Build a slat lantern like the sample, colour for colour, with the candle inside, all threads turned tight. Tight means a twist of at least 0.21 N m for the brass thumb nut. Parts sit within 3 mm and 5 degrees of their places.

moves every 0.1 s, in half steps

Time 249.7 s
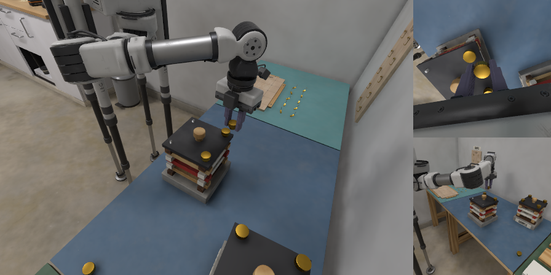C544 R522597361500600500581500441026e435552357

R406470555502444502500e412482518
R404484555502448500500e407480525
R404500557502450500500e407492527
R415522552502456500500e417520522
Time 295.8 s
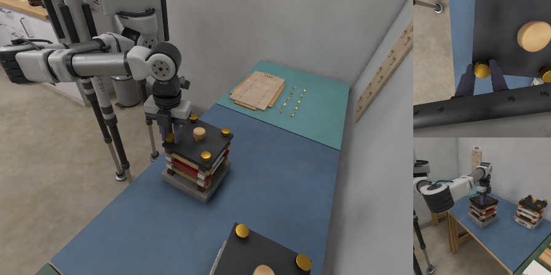C544 R480609356499600500598501481026e393562371

hold
R500506500500544500500
R500506500500588500500
R500506500500614500500
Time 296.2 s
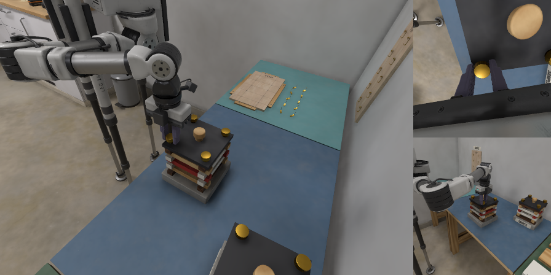C544 R480609356499600500584501446026e393561371

R500506500500616498500
R500506500500616498500
R500506500500616500500
R500506500500616500500
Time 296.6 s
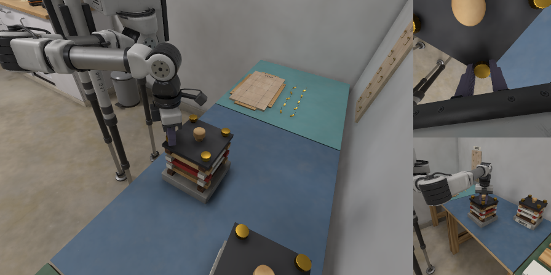C544 R480609356500600501521501402026e392555372

R500506500500618500500
R500506500500618500500
R502506500500616500500
R502506500500616500500
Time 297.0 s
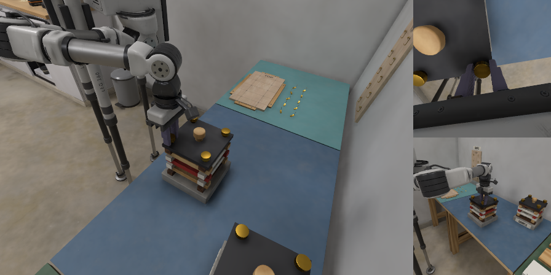C544 R480609356499600501445500417026e392549374

R502506500500616500500
R502506500500618500500
R502506500500618500500e503472508
R502506500500616498500e500498502
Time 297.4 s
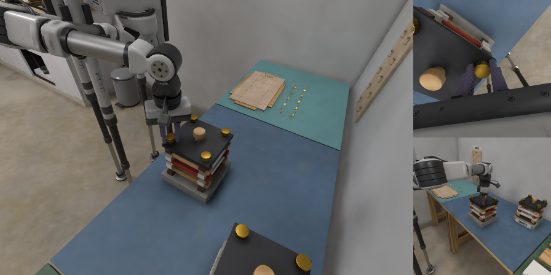C544 R480609356499600501402499482026e393542376

R502506500500616498500e498506500
R502506500500616500500e500500500
R502506500500618500500e498506498
R502506500500618500500
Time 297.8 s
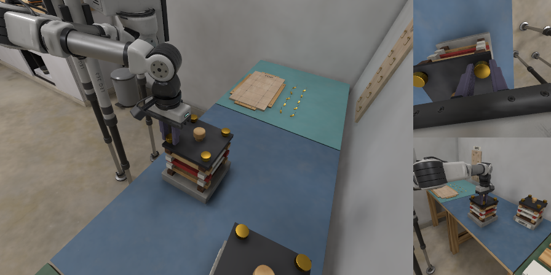C544 R480609356499600501418499557026e393542376

R504506500500616500500e504482504
R504506500500616500500e506480505
R504506500500610500500e500504498
R502506500500574500500
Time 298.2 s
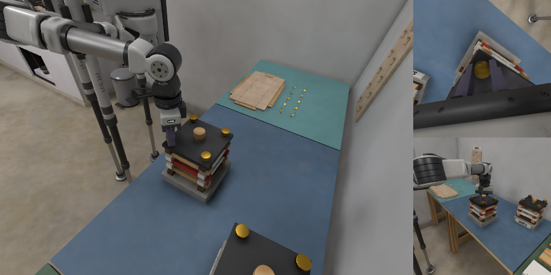C544 R480609356499600501480499598026e394540377

hold
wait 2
R504506500500500500510
R504506500500500500508
hold
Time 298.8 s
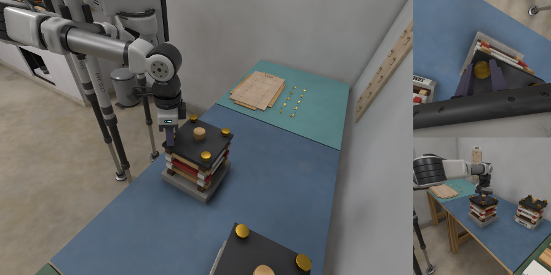C544 R480609356499600501486499599026e394540377

hold
hold
hold
R498500500500476500500
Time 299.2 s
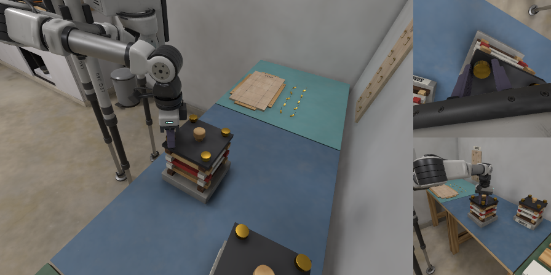C544 R480610356499600501486499599034e394540376

R500500500500434500500e491526493
R500500500500398500500
R500500500500384500500
R500500500500382500500
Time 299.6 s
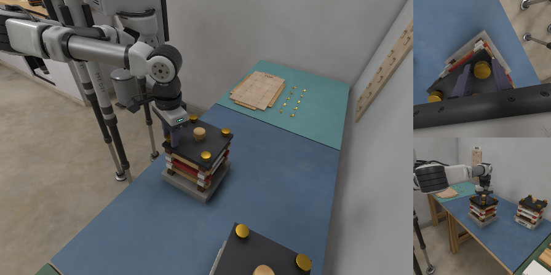C544 R480610356499600501433499574034e393546375

R500500500500382500500
R500500500500382500500e497540490
R498500500500382500500
R500500500500382500500
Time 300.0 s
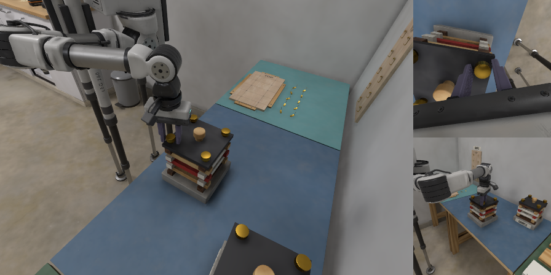C544 R480610356500600501400500502034e392554373

R500502500500382500500
R500502500500382500500
R500500500500382500500
R500500500500384500500
